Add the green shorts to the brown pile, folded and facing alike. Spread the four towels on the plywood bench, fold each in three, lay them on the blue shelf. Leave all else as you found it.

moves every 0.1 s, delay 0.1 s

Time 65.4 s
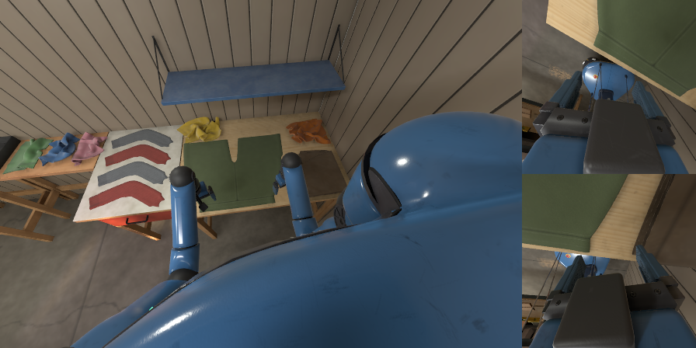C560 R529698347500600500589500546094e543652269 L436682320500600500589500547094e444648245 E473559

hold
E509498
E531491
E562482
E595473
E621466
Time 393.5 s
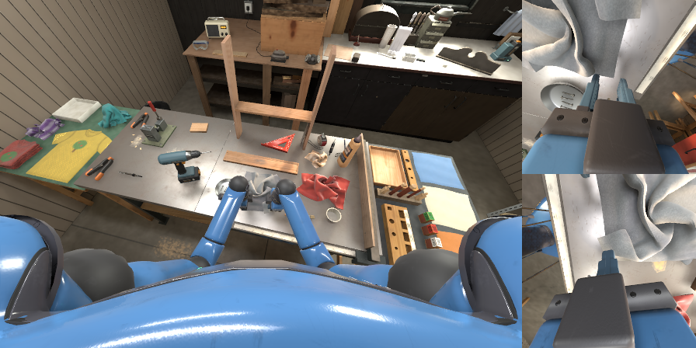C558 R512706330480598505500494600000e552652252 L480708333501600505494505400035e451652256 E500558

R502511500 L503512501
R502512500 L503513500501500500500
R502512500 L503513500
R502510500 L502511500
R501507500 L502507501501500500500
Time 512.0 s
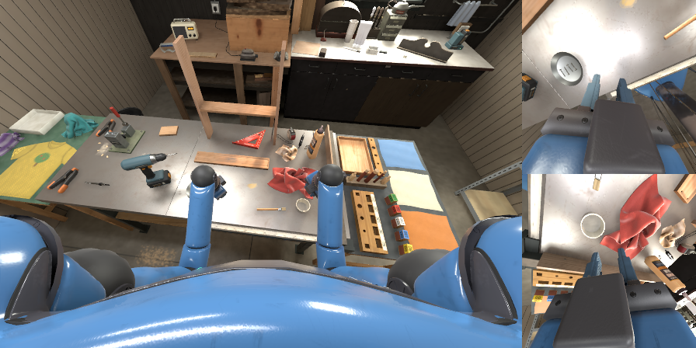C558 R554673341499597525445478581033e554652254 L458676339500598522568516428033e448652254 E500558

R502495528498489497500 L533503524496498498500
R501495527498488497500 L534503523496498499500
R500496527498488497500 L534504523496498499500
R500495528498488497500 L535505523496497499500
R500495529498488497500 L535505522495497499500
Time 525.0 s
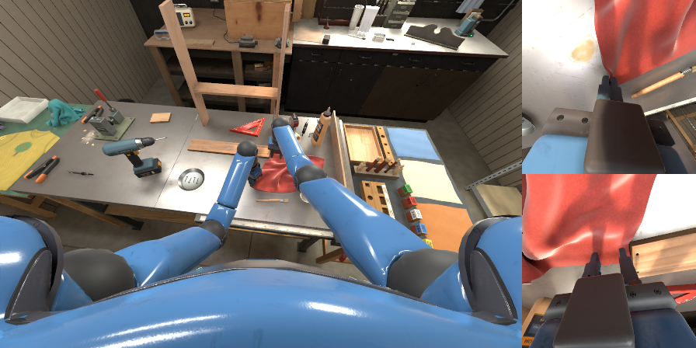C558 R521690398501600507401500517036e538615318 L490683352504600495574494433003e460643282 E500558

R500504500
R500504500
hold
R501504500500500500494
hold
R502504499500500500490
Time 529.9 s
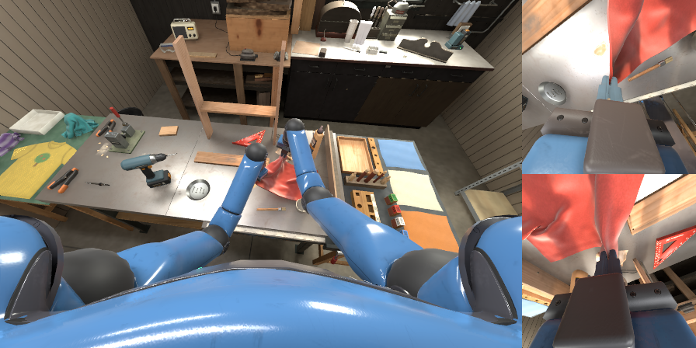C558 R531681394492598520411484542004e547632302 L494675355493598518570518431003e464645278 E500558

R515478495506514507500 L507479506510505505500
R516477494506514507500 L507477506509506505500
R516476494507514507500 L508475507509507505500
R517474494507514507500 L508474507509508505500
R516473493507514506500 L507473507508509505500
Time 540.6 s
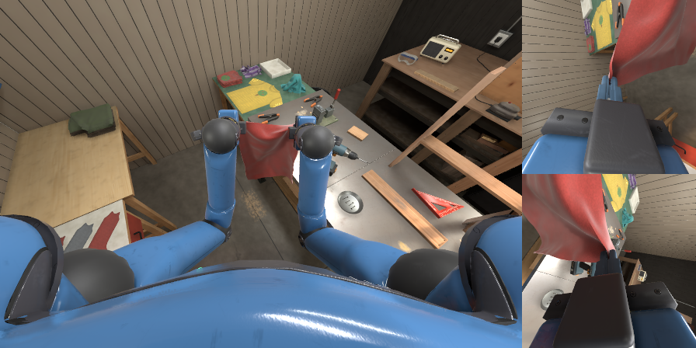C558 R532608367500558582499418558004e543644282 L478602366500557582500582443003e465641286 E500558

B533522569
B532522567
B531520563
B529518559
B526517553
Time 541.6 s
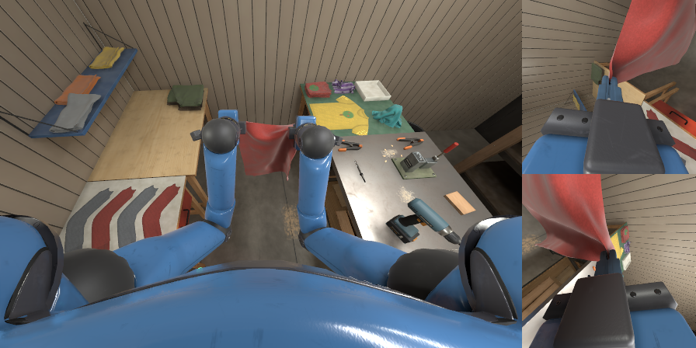C558 R532608367500558582499418558004e544644282 L478602366500557582500582443003e465641286 E500558

B505503511
hold
B501500500
B503500499
B505499500
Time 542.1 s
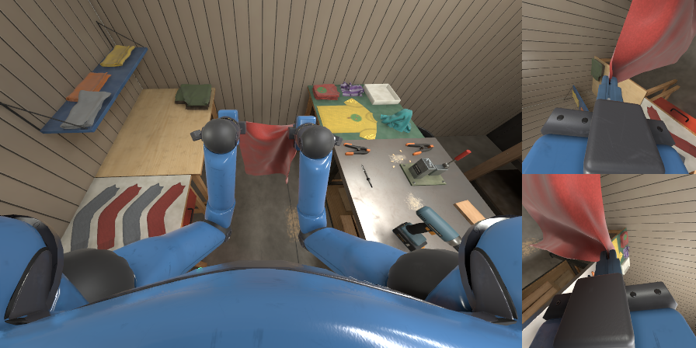C558 R531608367499557582500418557004e543644283 L478602366500557582500582443003e464641287 E500558

B506499501
B508499501
B510499501
B511499501
B512499502
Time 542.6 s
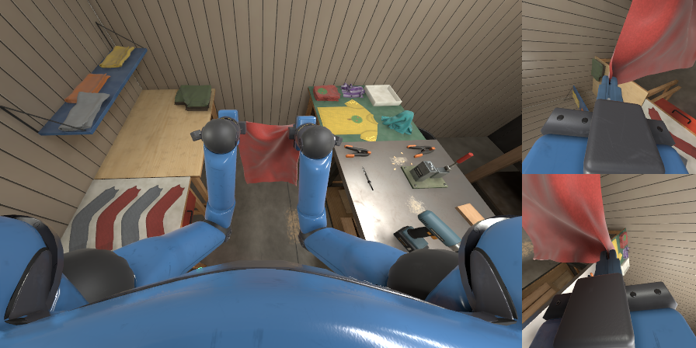C558 R532608367500558582499418558004e543644282 L478602366500557582500582443003e464641286 E500558

B514499502
B516499502
B517498502
B519498503
B520498503
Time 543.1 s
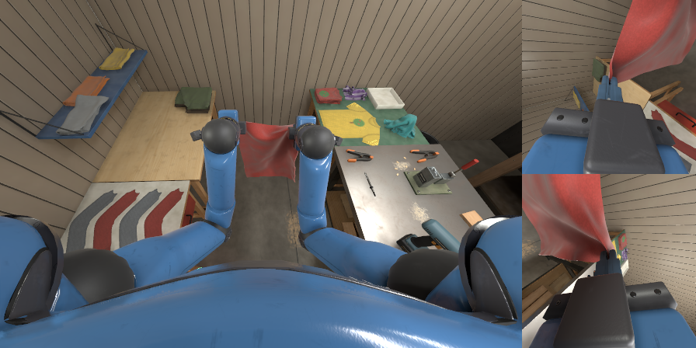C558 R532608367499558582500418558004e543644282 L478602366500557582500582443003e464641286 E500558

B521498503
B523498503
B524498503
B525498503
B526498503
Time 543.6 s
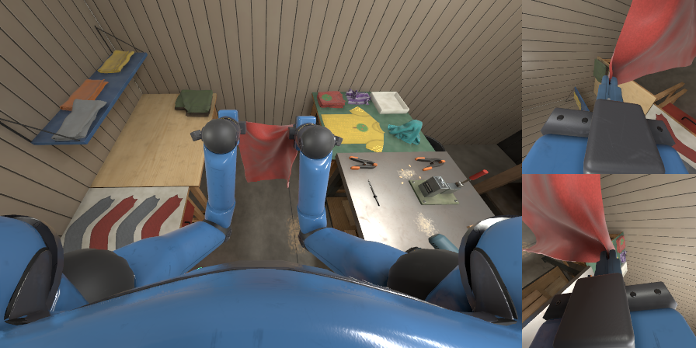C558 R532608367499558582500418558004e543644281 L478602366500557582500582443003e464641285 E500558

B528498504
B529497504
B530497504
B531497504
B532497504
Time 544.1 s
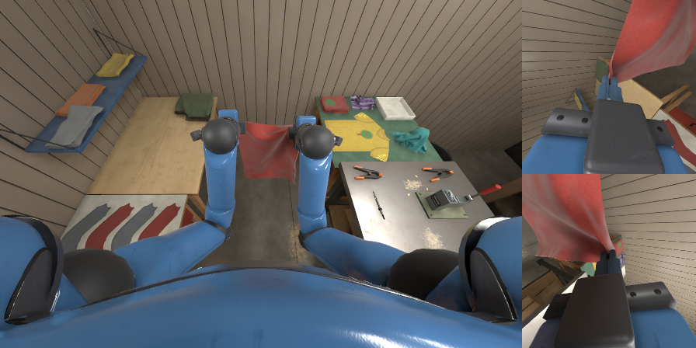C558 R532608367499558582500418558004e543644282 L478602366500557582500582443003e464641286 E500558

B533497504
B533497505
B534497505
B535497505
B536497505
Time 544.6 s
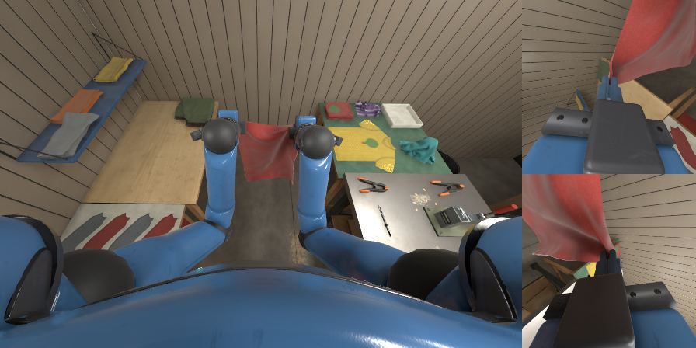C558 R532608367499558582500418558004e543644280 L478602366500557582500582443003e464641284 E500558

B536497505
B537497505
B537497505
B538496505
B538496505
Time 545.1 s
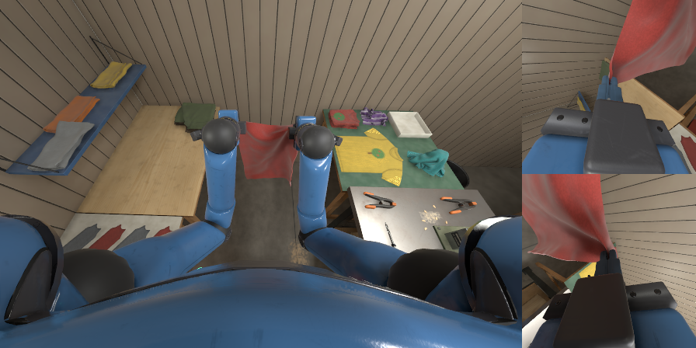C558 R532608367500558582500418558004e543644282 L478602366500557582500582443003e464641286 E500558

B538497505
B538497505
B538496505
B538496505
B538497505
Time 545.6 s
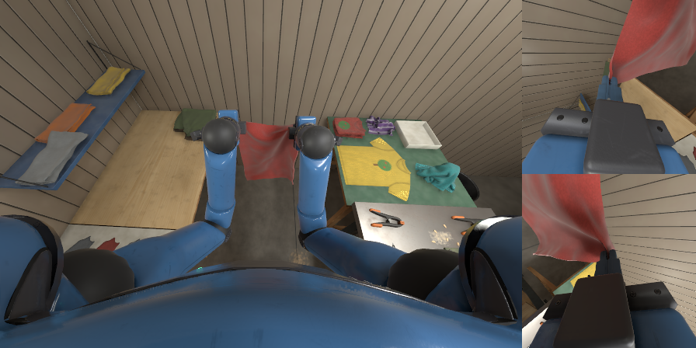C558 R532608367499558582500418558004e543644282 L478602366500557582500582443003e464641286 E500558

B538497505
B538497505
B538497505
B537497505
B536496505
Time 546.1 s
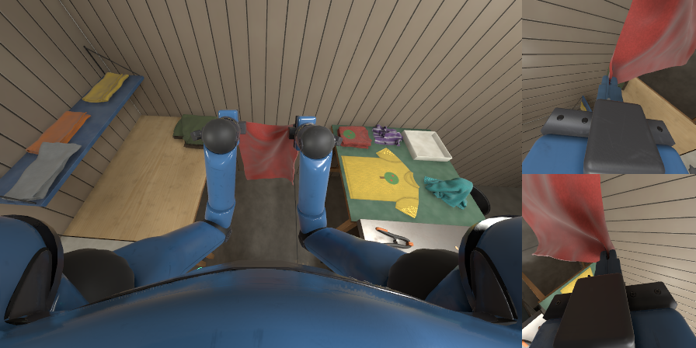C558 R532608367499558582500418558004e543644282 L478602366500557582500582443003e464641286 E500558

B536496505
B536497505
B535497504
B534497504
B534497505
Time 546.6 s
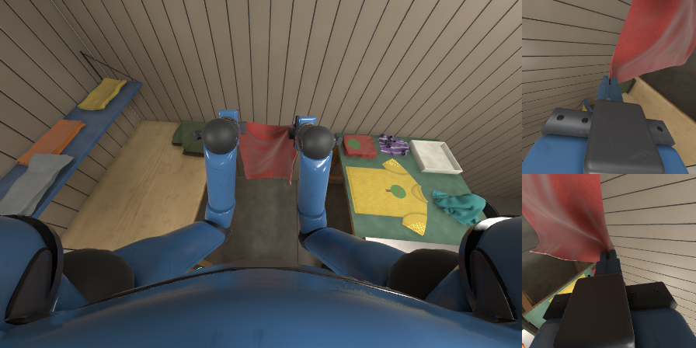C558 R531608367499558582500418558004e543644280 L478602366500557582500582443003e464641284 E500558

B533497505
B532497504
B531498504
B530498504
B529497504
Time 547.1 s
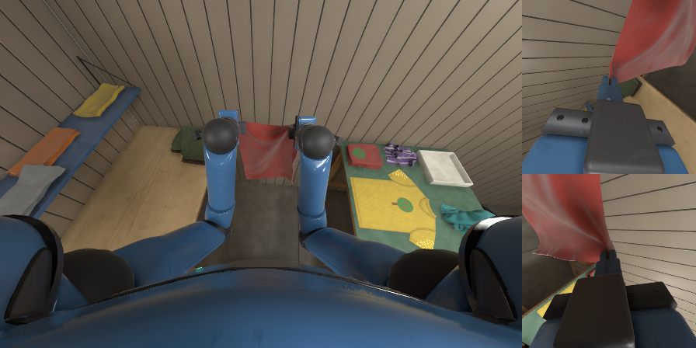C558 R531608367499558582500418558004e543644282 L478602366500557582500582443003e464641286 E500558

B528497504
B527498504
B526498503
B524497503
B523498503
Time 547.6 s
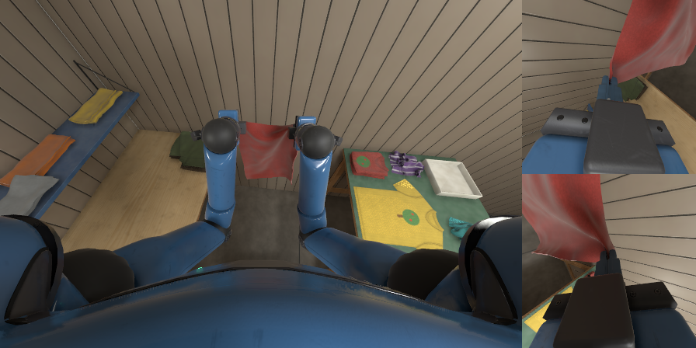C558 R532608367499558582500418558004e543644282 L478602366500557582500582443003e464641286 E500558

B522498503
B521498503
B519498503
B517499502
B515499502
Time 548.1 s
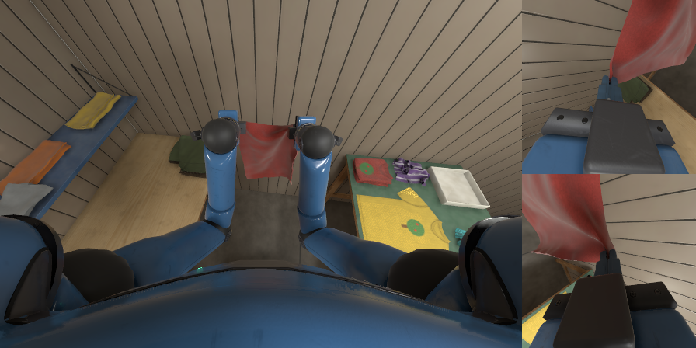C558 R532608367499558582500418558004e543644282 L478602366500557582500582443003e464641286 E500558

B514498502
B513498502
B512499501
B510500501
B508499501
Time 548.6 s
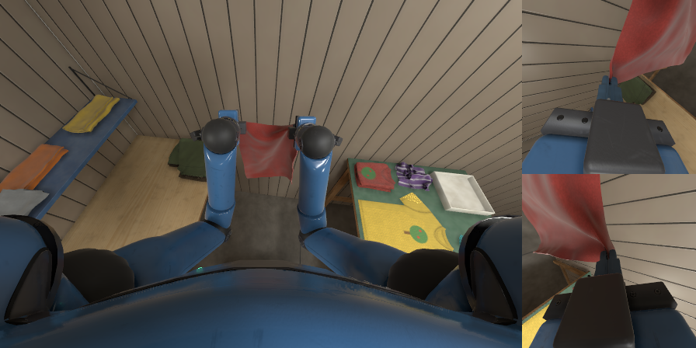C558 R531608367499558582500418558004e543644282 L478602366500557582500582443003e464641286 E500558

B507499501
B505500501
B503500500
hold
hold
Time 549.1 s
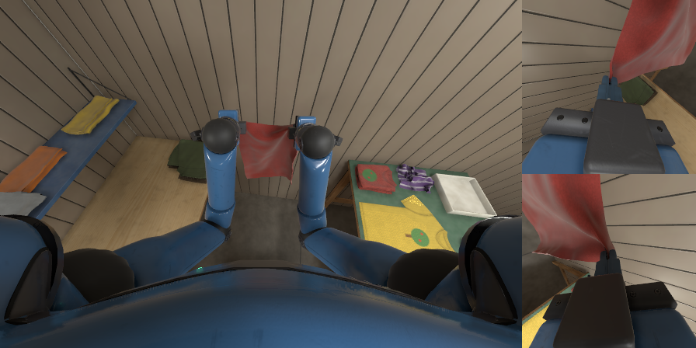C558 R532608367500558582500418558004e543644282 L478602366500557582500582443003e464641286 E500558

hold
hold
hold
hold
hold
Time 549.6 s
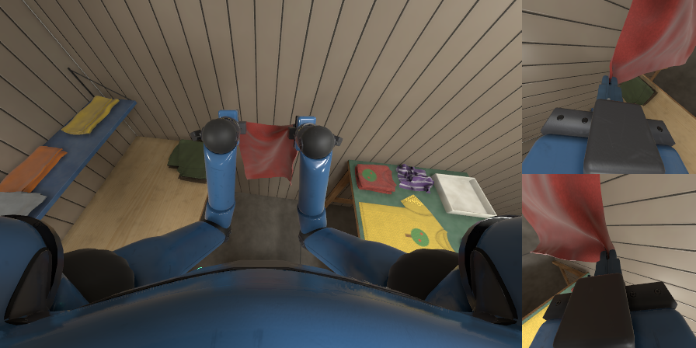C558 R532608367499558582500418558004e543644282 L478602366500557582500582443003e464641286 E500558

hold
hold
hold
hold
hold
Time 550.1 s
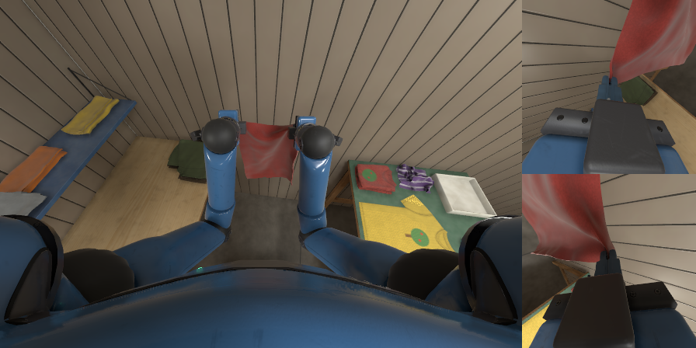C558 R532608367499558582500418558004e543644282 L478602366500557582500582443003e464641286 E500558

hold
hold
hold
hold
hold
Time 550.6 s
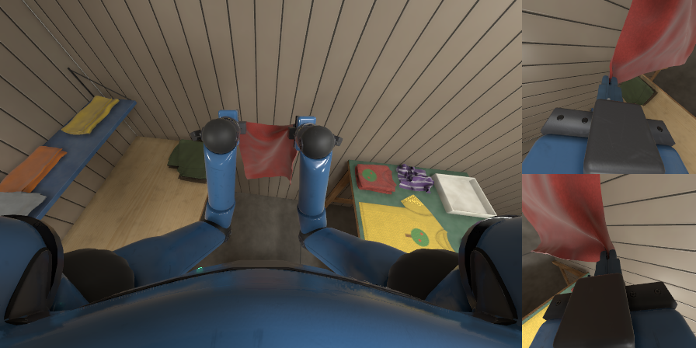C558 R532608367499558582500418558004e543644282 L478602366500557582500582443003e464641286 E500558

hold
hold
hold
hold
hold
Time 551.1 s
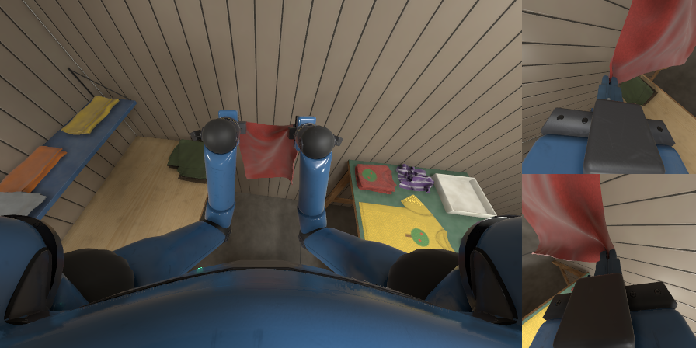C558 R532608367499558582500418558004e543644282 L478602366500557582500582443003e464641286 E500558

hold
hold
hold
hold
hold
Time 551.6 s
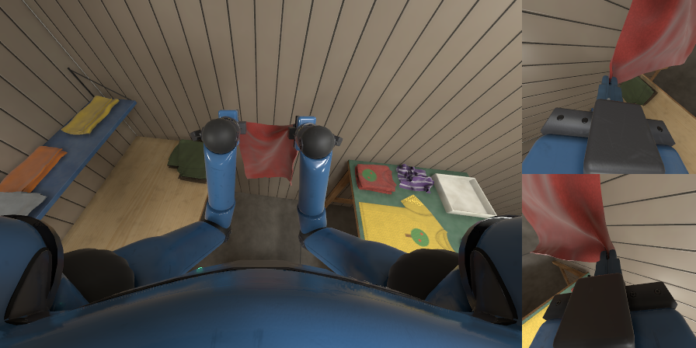C558 R532608367499558582500418558004e543644282 L478602366500557582500582443003e464641286 E500558

hold
hold
R500501499 L500501499
R499508495498500500500 L499508495498500500500
R499517489496500500500 L498517489496500500500
R498528483493500500500 L497527483493500500500
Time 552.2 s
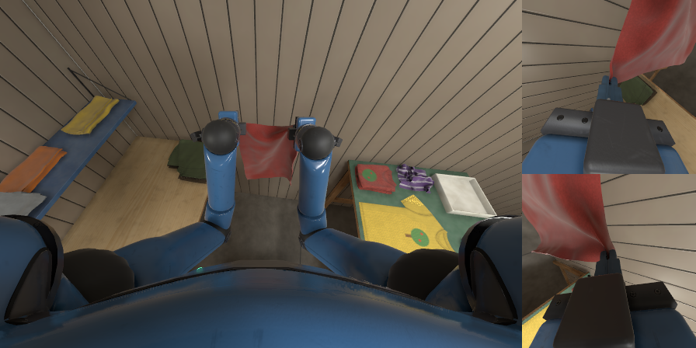C558 R531610365500559581500419559004e544645279 L477605365500559581500581441003e463642283 E500558

R497535478491500500500 L497535478491500500500
R497538476491500499500 L497538477490500500500
R497538476491500500500 L496539476490500500500
R497538476491499500500 L496539476490499500500
R497538476491499500500 L497539476491499500500
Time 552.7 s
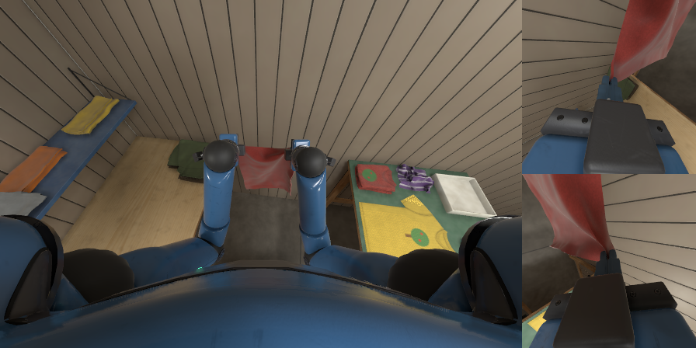C558 R530630353500571570500430571004e548651263 L476625353500571570500570429003e457649268 E500558

R498538476491500500500 L497538476492500500500
R498537475491500500500 L497537475492501500500
R497537474492500500500 L496536475492500499500
R497537474493500500500 L496536474492500499500
R497536475493500500500 L497536474493500500500
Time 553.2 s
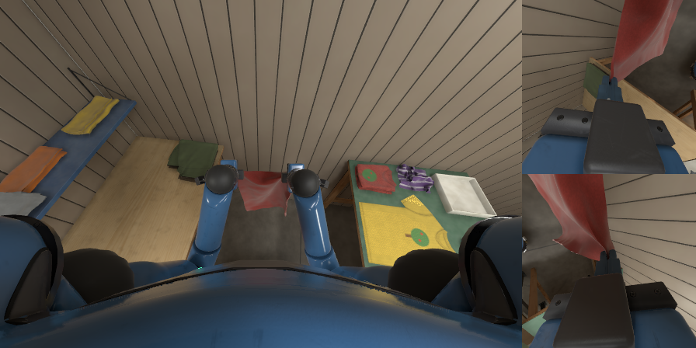C558 R529651340500581559499441581004e555652245 L474646339500581559501559419003e448652250 E500558

R497535475493500500500 L497535475493500500500
R498528480494500500500 L497529480494500500500
R499520486496500500500 L498520486496500500500
R500510493 L499510493
R500503498 L500503498499500500500
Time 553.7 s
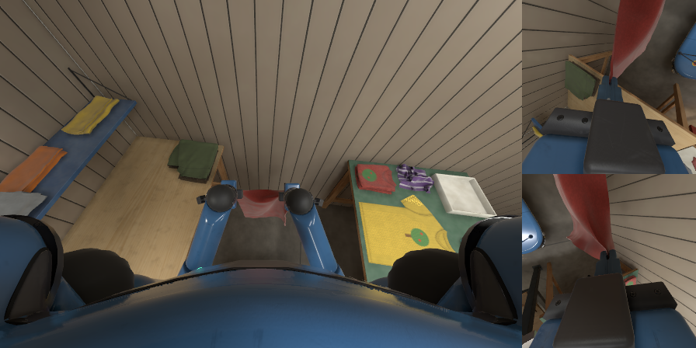C558 R528667329500586551499449586004e560652235 L473661329500586550501550414003e443652238 E500558

R500500500499500500500
L500500501
hold
hold
hold
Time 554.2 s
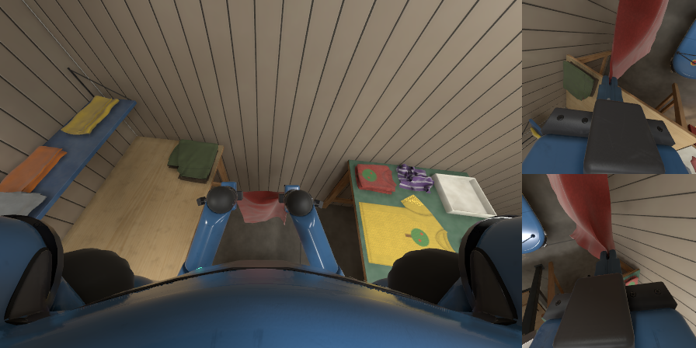C558 R528667329500586550499450586004e560652235 L473661329500587550501550413003e443652238 E500558

L501499500
hold
R500500500499500501500
hold
hold
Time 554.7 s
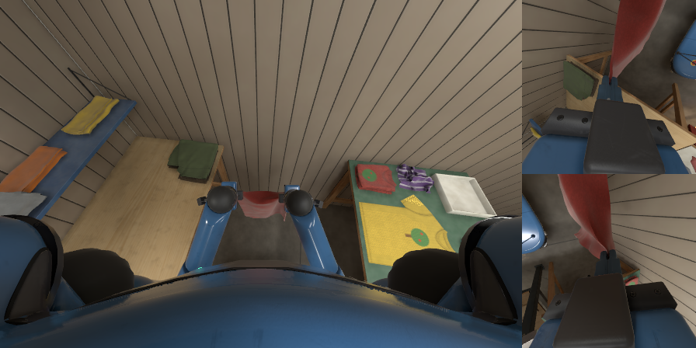C558 R528667329500587550500450587004e560652235 L473661329500587550501550413003e443652238 E500558

hold
hold
R500501500 L500501500
R500505500e500506500 L500506500e500506501
R500513500e500514500 L500513500e500514501
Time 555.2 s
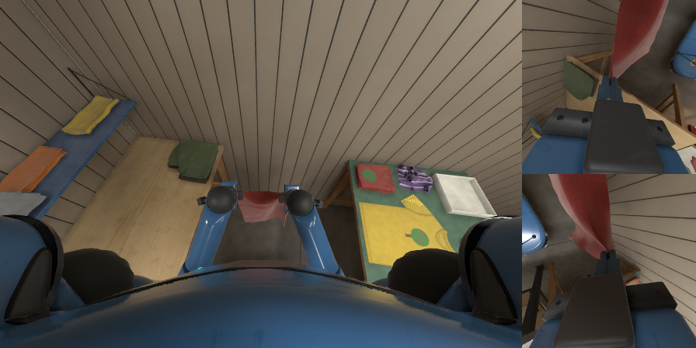C558 R528667329500587550500450587004e560652235 L473661329500587550501550414003e443653238 E500558

R500519500e500519499 L500519500e500519501
R500524500e501520498 L500524500e499520498
R500524500e501520498 L500524500e499520498
R500522499e501520499 L500522500e500520499
R500519499e500520500 L500520499e500520501
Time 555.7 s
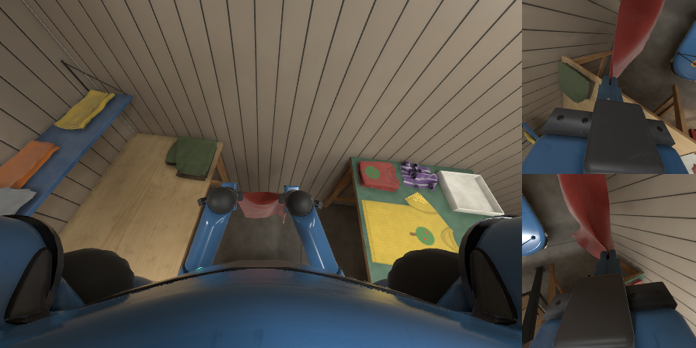C558 R528669329500587550500450587004e560653235 L473663329500587550501550413003e442653237 E500558

R500520500e500520500 L500520499e500520501
R500519500e500520501 L500518500e501520502
R500518500e500520501 L500518500e501520502
R499519500e500520500 L500520500e500520501
R500517500e500520501 L500518500e501520502
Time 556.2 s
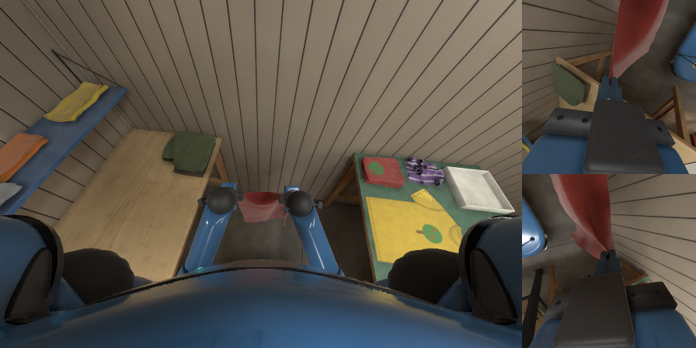C558 R528668329500587550500450587004e560653235 L473663329500587550501550413003e442653237 E500558

R500511500e499519503 L500511500e502519505
hold
hold
hold
hold
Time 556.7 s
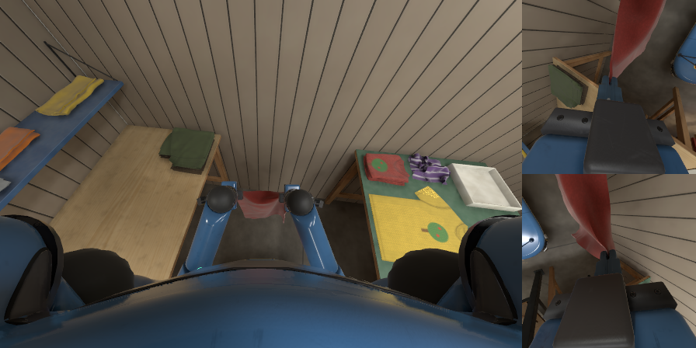C558 R528667329500587550500450587004e559652236 L473661329500587550501550413003e443652238 E500558

hold
hold
B501500501
B503498506
B507495516
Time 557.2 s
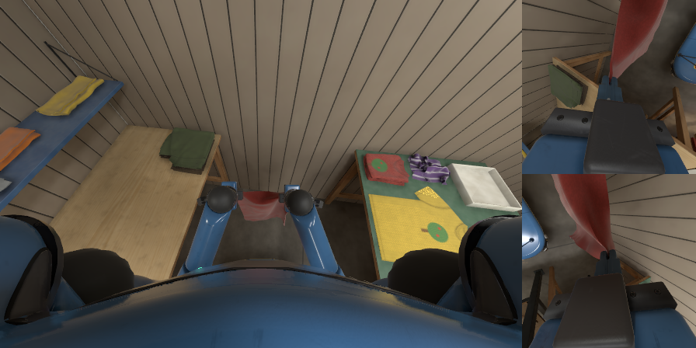C558 R528667329500587550500450587004e560652236 L473661329500587550501550413003e443652238 E500558

B511492528
B516490538
B520487547
B524485556
B527483564
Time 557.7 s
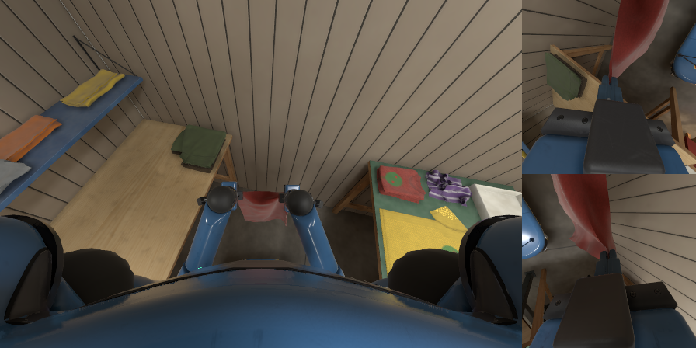C558 R528667329500587550500450587004e560652239 L473661329500587550501550413003e444652238 E500558

B530482569
B532481573
B533481576
B533480577
B533480577
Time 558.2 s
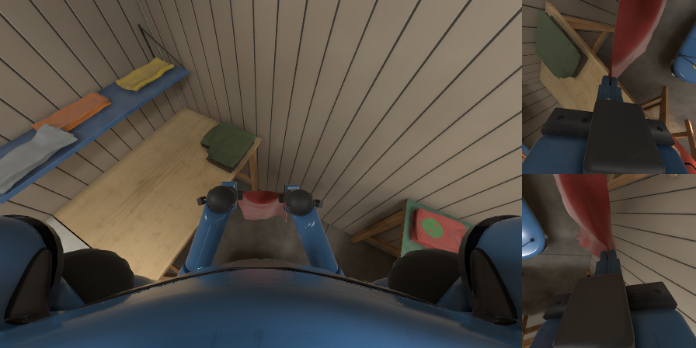C558 R527667329499587550500450587004e560652239 L473661329500587550500550413003e444652238 E500558

B532481575
B530482571
B528483565
R499500499501499499500 B525485559
B521487551
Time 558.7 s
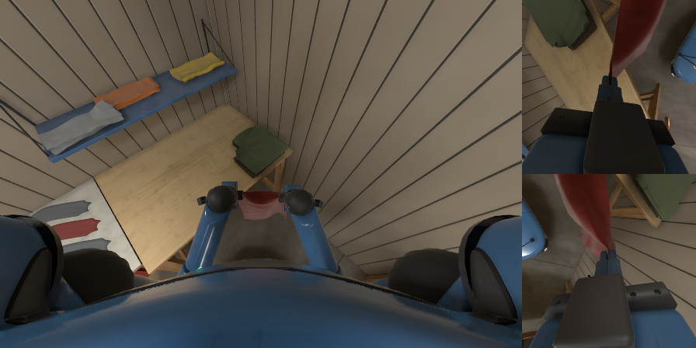C558 R527667329500587550500450587004e559652235 L473661329500587550500550413003e443652238 E500558

R499499499 B517488542
R499498499500500500500 B513491532
B509494521
B505497511
B501498507
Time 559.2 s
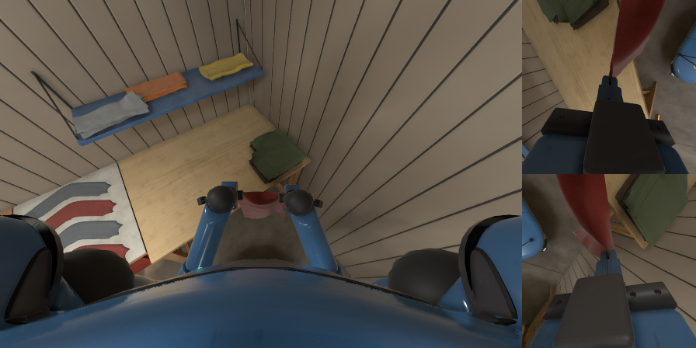C558 R527667329500587550500450587004e559652235 L473661329500587550500550413003e443652238 E500558

B501495514
B503489528
B505485541
R503501501 B506481551
B507478560
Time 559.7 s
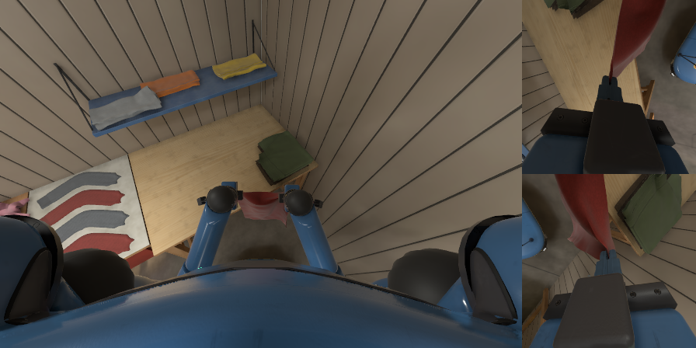C558 R528667329500587550500450587004e560652236 L473661329500587550501550413003e443652238 E500558

B508475567
B509474571
B509474573
B509474573
B509475569
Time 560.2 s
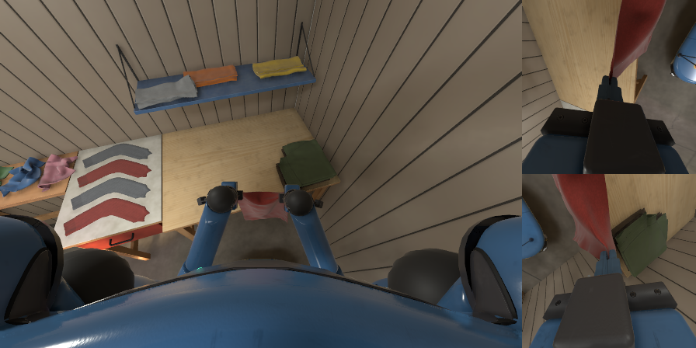C558 R528667329500587550500450587004e561652238 L473661329500587550500550413003e444652237 E500558

B508478563
L500500500 B507481555
B505484544
B503488532
B502493519
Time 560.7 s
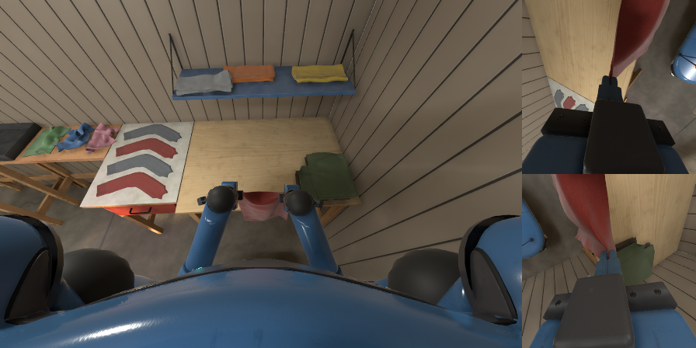C558 R527667329500587550500450587004e560652236 L473661329500587550500550413003e443652237 E500558

hold
hold
B500500500
hold
hold
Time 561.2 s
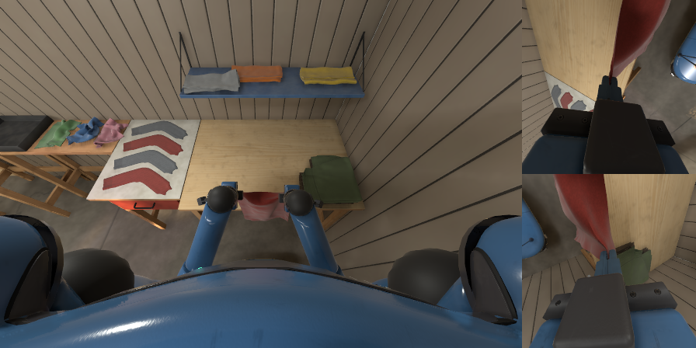C558 R528667329500587550500450587004e560652235 L473661329500587550501550413003e443652238 E500558

hold
hold
hold
hold
hold
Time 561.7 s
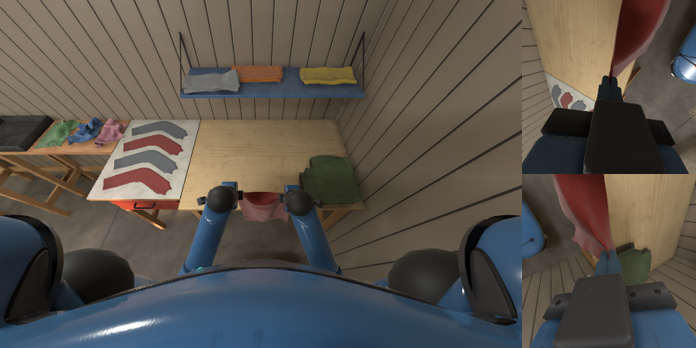C558 R528667329500587550500450587004e560652235 L473661329500587550500550413003e443652238 E500558

hold
hold
hold
hold
hold
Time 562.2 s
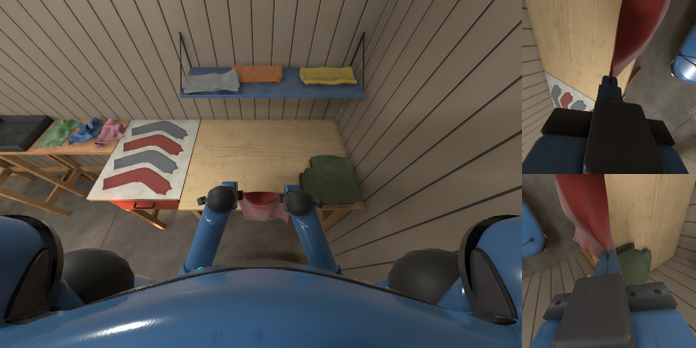C558 R528667329500587550500450587004e560652235 L473661329500587550500550413003e443652238 E500558

hold
hold
hold
hold
B501500500
